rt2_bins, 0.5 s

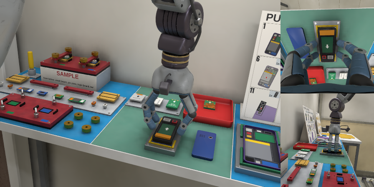R 752 -181 40, 0 0 -100, 0 100 0, 51, tips 18 -34 146, 18 33 147, -18 34 146, -18 -33 146. Camera 141 -288 391, 87 26 -41, 31 -95 6

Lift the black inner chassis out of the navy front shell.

0 128 128 122 128 128 128 152 128 128 128 128 128 128 128 128 128 128 128 128
